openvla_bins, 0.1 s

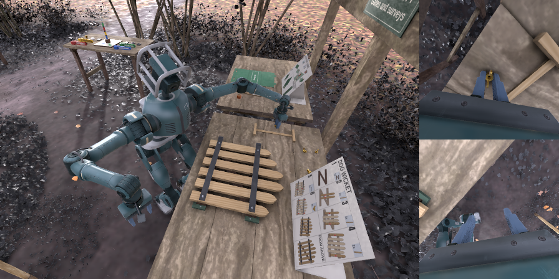R -272 306 808, -3 73 68, -70 47 -53, 64. L 482 -98 1456, -3 73 68, 20 67 -72, 16. Base. Camera 922, 2 -73 -68

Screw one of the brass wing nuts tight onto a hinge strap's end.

128 128 128 128 128 128 149 128 124 124 128 128 128 0 128 128 128
